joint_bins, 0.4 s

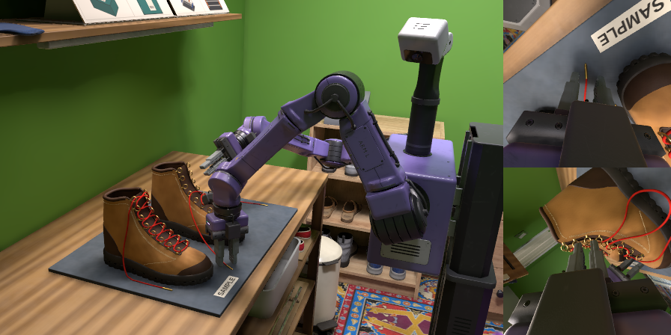R joints 69 33 123 95 -81 -56 114, 614 18 176, 43 80 -42, -48 -20 -85, 12. L joints 155 -3 0 113 17 -48 146, 463 236 31, 0 0 -100, 71 71 0, 26. Torso joints 602. Base. Camera 58 1267 671, 30 -89 -34, -94 -33 4

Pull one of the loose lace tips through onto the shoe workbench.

128 128 128 128 128 128 128 33 125 127 128 128 129 131 128 71 128 128 128 128
